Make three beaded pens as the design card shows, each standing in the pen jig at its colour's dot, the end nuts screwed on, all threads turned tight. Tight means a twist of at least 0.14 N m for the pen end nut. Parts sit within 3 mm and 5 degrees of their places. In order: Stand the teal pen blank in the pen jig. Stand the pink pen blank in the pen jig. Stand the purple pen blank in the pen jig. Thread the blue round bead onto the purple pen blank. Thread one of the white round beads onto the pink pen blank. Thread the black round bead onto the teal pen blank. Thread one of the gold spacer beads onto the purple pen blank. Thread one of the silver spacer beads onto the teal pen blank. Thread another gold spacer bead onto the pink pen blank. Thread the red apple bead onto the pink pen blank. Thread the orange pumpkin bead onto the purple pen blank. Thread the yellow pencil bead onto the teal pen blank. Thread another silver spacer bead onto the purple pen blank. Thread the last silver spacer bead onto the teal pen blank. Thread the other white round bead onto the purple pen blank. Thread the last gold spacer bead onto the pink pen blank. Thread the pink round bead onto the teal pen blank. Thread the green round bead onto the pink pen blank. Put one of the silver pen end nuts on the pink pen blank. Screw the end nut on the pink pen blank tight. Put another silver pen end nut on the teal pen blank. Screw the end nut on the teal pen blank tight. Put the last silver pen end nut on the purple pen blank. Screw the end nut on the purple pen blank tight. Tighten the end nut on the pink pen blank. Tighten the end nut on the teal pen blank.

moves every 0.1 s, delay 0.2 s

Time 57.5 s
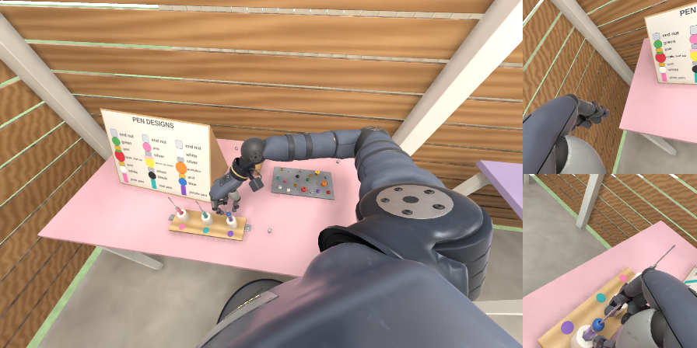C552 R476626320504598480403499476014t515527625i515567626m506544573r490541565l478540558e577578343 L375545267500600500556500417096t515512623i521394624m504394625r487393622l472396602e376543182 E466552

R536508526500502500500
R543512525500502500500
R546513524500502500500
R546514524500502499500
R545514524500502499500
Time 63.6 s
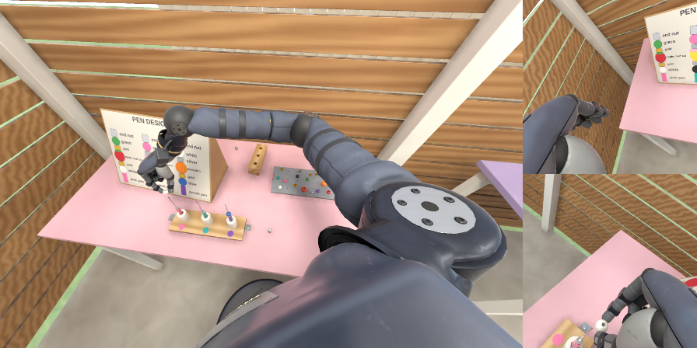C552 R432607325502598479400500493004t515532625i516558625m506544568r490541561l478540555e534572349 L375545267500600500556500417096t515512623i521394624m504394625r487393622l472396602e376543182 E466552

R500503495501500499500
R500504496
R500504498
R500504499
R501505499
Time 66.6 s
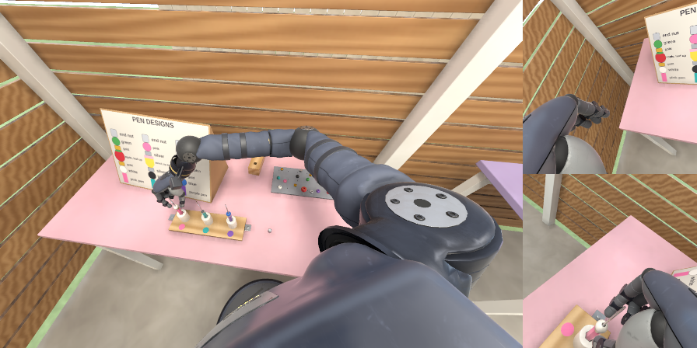C552 R433627323503598480400501493014t515526625i515567626m506543573r491540565l479539559e534581346 L375545267500600500556500417096t515512623i521394624m504394625r487393622l472396602e376543182 E466552

R500500501
R500497508m500500501
R502494515
R512492519500502499500
R525492519500504500500
R539494514500506500500
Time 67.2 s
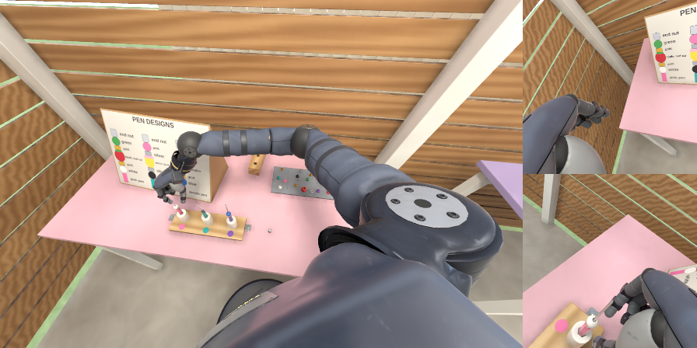C552 R433626327503598480400502493014t515526625i515567625m506543574r490540566l479539560e535581347 L375545267500600500556500417096t515512623i521394624m504394625r487393622l472396602e376543182 E466552

R549498509500508500500
R552500507500509500500
R552500508500509500500e556491496
R552502511499509500500e555488492
R551504514499509500500
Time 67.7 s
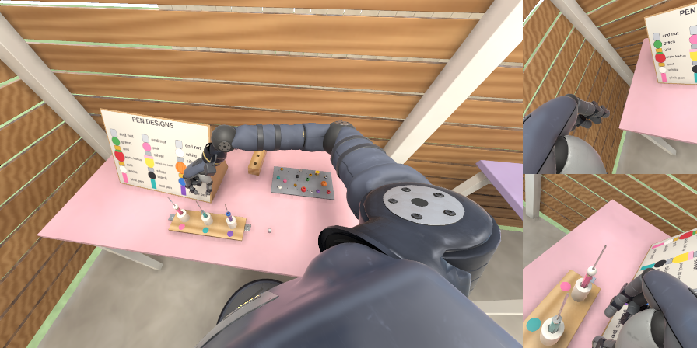C552 R456624334500598480400501507014t515526625i515567625m506543574r490540566l479539560e557579348 L375545267500600500556500417096t515512623i521394624m504394625r487393622l472396602e376543182 E466552

R550506516499509500500
R549508518500508500500
R547509520500508500500
R547510521500508500500
R547511522500508500500
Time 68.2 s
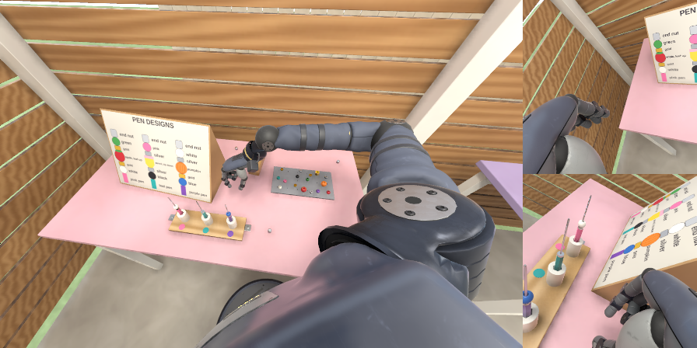C552 R485627343495598480403500525014t515526625i515567625m506543574r490540566l479539560e590571339 L375545267500600500556500417096t515512623i521394624m504394625r487393622l472396602e376543182 E466552

R546511523500508500500
R546511523500509500500
R546511523499509500500
R547511523500508500500
R546510523500508500500
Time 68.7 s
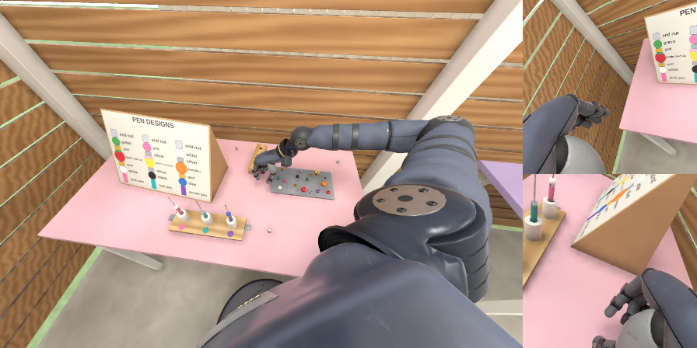C552 R510633355492598481408500540014t515526625i515567625m506543574r490540566l479539560e607561328 L375545267500600500556500417096t515512623i521394624m504394625r487393622l472396602e376543182 E466552

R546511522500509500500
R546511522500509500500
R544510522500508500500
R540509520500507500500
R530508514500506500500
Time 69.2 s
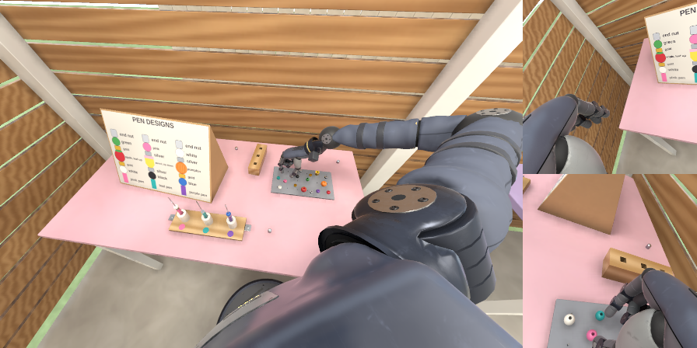C552 R535639368488598483416500554014t515526625i515567625m506543574r490540566l479539560e614552320 L375545267500600500556500417096t515512623i521394624m504394625r487393622l472396602e376543182 E466552

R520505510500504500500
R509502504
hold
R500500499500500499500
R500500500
